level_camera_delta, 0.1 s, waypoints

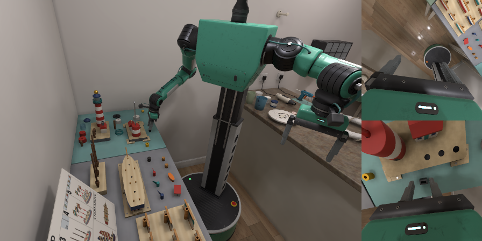R -168 738 1161, -20 98 -6, -29 0 96, 41. L 394 331 452, 0 100 0, -82 0 57, 110. Base. Camera 782, 4 50 86, 100 -7 0

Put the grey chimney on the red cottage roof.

R500503500500500500491 L500500500500500500500 B500500501
